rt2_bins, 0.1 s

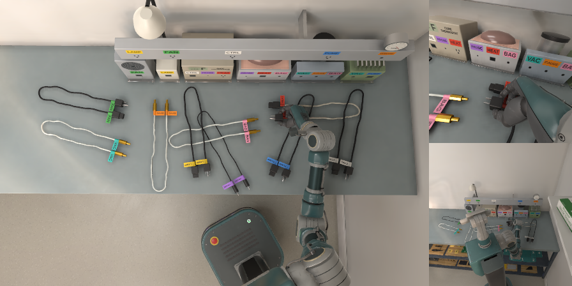R 495 -390 865, 28 40 -87, 84 -55 2, 9, tips 15 29 124, 16 63 125, 6 44 70, -10 40 62, -21 39 56. Base. Camera 386 -26 2125, 12 -7 -99, -49 -87 0

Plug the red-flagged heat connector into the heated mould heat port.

0 120 129 135 128 128 139 255 128 128 128 128 128 128 128 128 127 128 128 127 128 128 128 128 128 128
